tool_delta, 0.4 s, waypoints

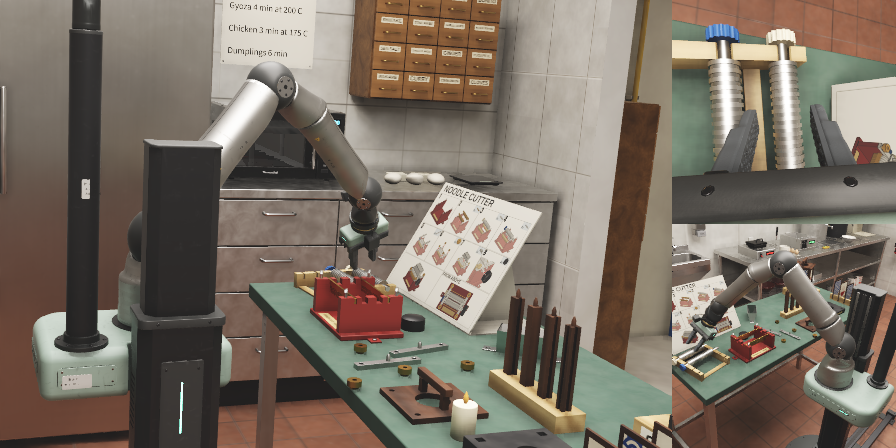R 98 477 2102, 5 82 57, 83 -36 43, 42. Camera 1407, 1 18 98, 100 -7 0

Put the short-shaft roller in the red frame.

R478501540500501501500
